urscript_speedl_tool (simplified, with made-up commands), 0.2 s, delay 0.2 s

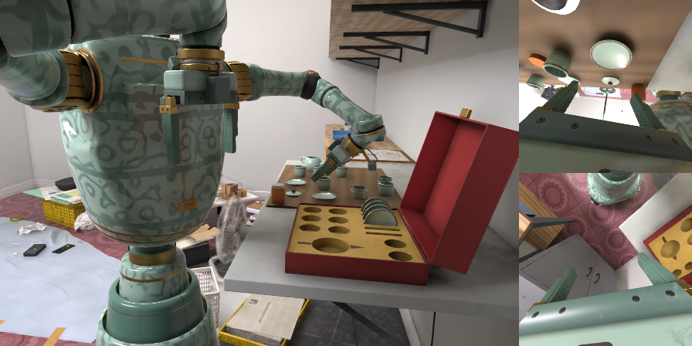R -88 102 592, 0 100 0, 63 0 78, 110. L 198 274 1152, -58 74 35, -52 -1 -85, 94. Base. Camera 362, 0 23 97, 100 -1 0

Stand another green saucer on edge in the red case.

right: speedl(in_tool([0.000, 0.000, 0.000, 0.00, 0.00, 0.00]), a=5)
right: rq_move(0)
left: speedl(in_tool([-0.081, -0.202, 0.137, -0.60, -0.02, -0.64]), a=5)
left: rq_move(36)
set_base([0.000, 0.000, 0.00])
